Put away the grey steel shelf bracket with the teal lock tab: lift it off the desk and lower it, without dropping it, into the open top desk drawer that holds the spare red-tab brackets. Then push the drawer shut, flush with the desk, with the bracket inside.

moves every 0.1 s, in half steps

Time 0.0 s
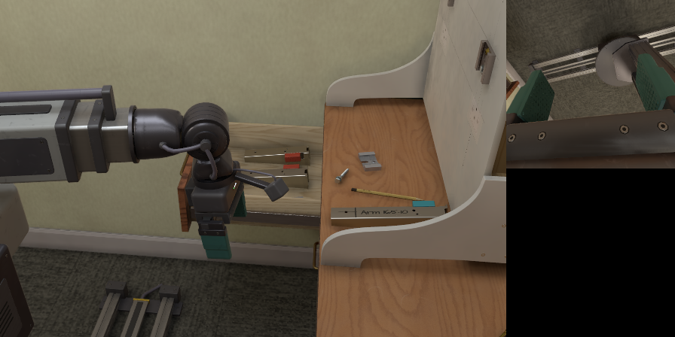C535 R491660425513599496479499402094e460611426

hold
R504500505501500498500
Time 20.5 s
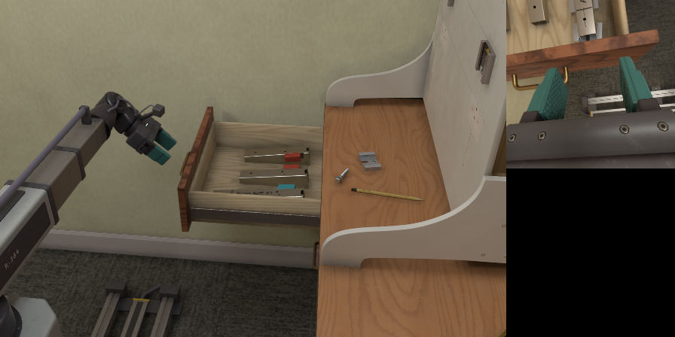C535 R445720575573568492489500401060e404687555

R500542500e500540500
R500556500e503548499
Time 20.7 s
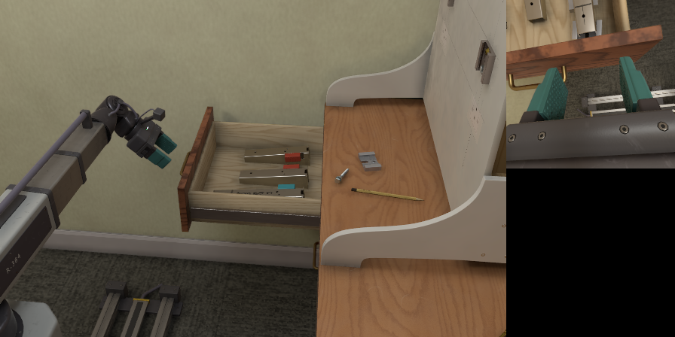C535 R445724575573568492489500401060e404691555

R500562500e504550500
R500560500e504548500
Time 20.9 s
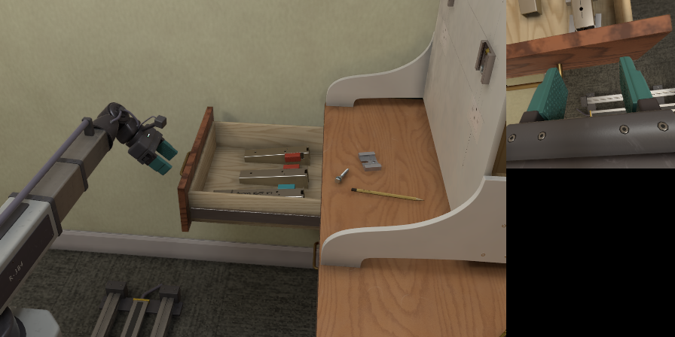C535 R445730575572569492489500401060e404696555

R500558500e502548501
R500556500e500548500
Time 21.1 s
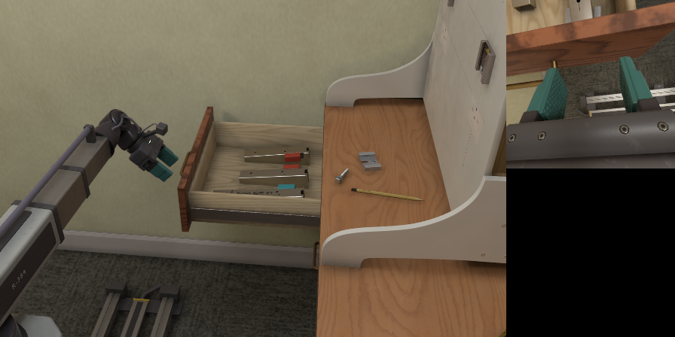C535 R445735575571570492489500401060e405701555

R500552500e500548500
R500544500e496548500
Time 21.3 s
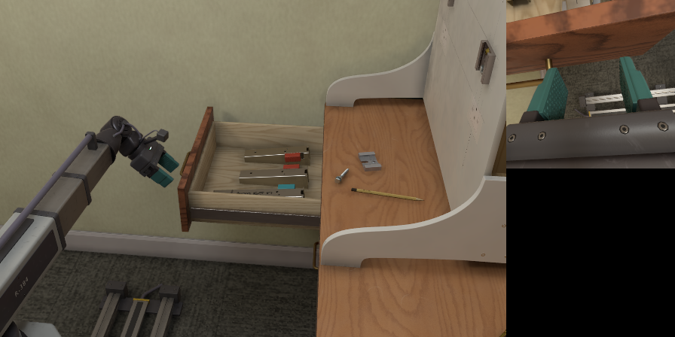C535 R445740575572569492489500401060e405706555

R500530500e496534500
hold
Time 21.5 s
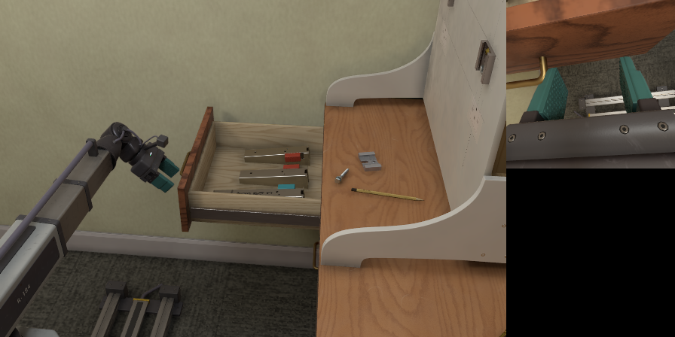C535 R445744575573568492489500401060e404710555

hold
hold
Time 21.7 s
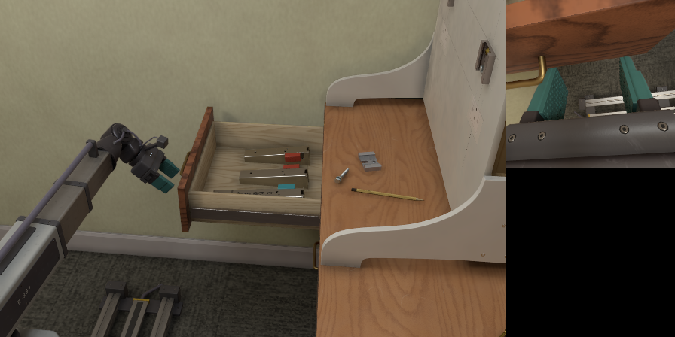C535 R445744575573568492489500401060e404710555

hold
hold
R512500499
